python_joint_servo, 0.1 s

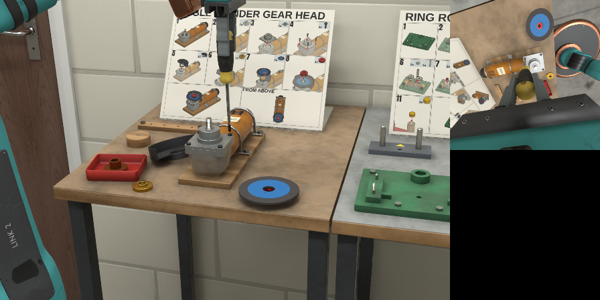R joints 42 -14 97 0 97 -116, 394 -294 264, 0 0 -100, -96 27 0, 31. Camera -780 -347 532, 92 5 -38, 4 -100 -3
arm.servo_j([0.726, -0.238, 1.689, 0.004, 1.688, -2.027])
arm.gripper.move(0.031)

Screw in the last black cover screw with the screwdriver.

arm.servo_j([0.726, -0.239, 1.703, 0.004, 1.677, -2.202])
arm.gripper.move(0.022)
